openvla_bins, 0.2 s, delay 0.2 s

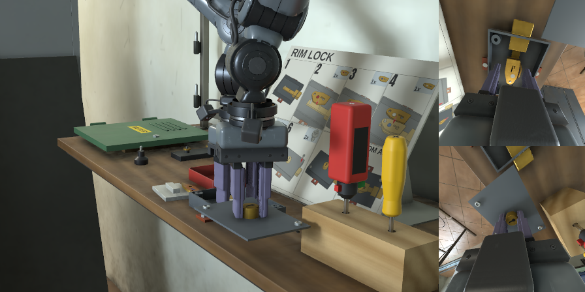R 45 88 915, -1 97 23, 99 -2 13, 25. L 32 84 1088, -1 97 23, -86 11 -50, 49. Base. Camera 367, 1 -97 -23

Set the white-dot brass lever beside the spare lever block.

128 128 128 128 128 128 1 128 128 128 128 128 128 25 128 128 128
